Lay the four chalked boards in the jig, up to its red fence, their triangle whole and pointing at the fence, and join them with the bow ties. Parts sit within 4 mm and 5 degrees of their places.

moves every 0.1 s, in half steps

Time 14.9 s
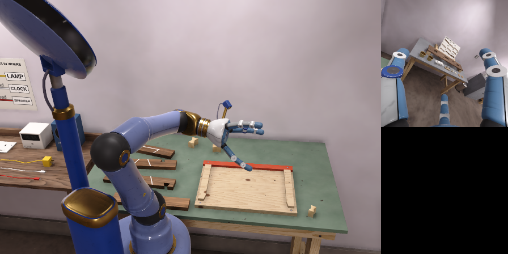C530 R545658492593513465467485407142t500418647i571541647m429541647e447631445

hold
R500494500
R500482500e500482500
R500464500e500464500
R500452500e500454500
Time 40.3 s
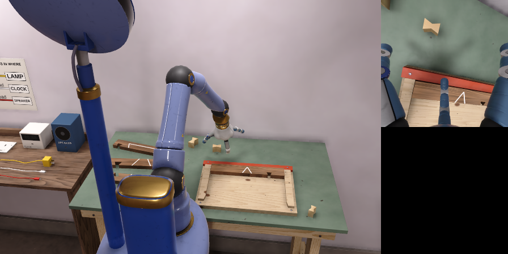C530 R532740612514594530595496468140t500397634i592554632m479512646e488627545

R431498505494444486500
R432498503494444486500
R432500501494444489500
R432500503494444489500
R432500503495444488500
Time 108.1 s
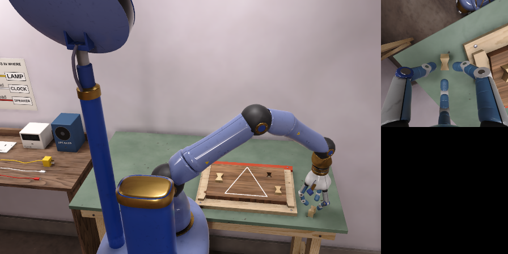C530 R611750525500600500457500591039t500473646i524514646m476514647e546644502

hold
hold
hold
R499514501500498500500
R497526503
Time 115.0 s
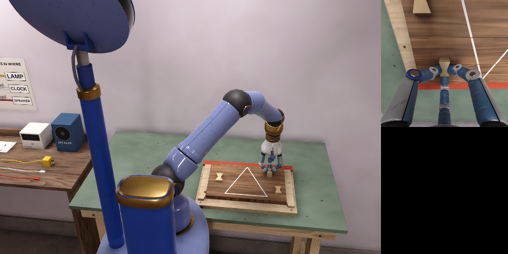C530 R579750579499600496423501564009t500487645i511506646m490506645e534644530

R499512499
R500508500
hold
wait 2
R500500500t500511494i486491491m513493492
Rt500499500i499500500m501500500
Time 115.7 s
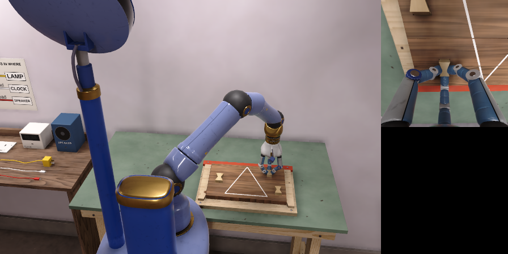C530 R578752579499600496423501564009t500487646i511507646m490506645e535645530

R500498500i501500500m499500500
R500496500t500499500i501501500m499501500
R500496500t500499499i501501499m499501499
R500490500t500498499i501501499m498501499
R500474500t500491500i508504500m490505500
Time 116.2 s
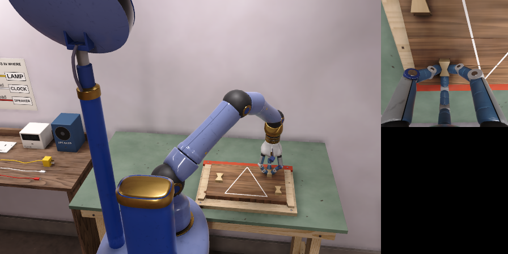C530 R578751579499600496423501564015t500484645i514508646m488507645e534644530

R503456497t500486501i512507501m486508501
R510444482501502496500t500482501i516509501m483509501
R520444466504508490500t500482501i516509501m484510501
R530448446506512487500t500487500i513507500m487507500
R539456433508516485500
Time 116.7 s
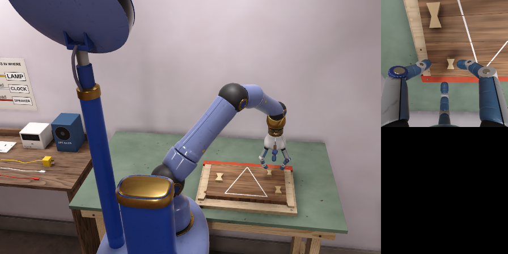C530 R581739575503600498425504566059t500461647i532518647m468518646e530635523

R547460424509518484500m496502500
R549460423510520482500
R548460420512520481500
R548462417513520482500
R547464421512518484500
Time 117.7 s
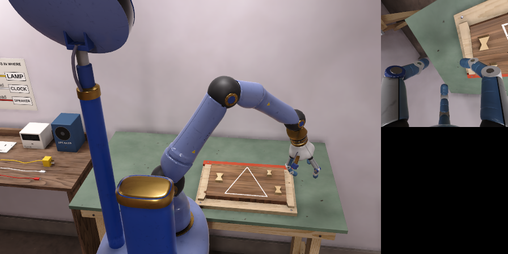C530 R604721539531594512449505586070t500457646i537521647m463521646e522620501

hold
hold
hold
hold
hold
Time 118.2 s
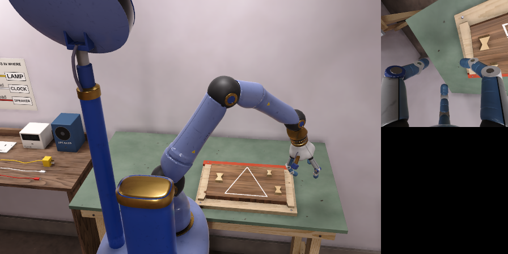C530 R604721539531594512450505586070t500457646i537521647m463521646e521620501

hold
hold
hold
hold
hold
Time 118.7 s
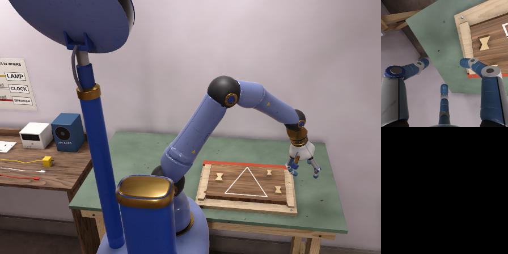C530 R604721539531594512450505586070t500457646i537521647m463521646e521620501

done
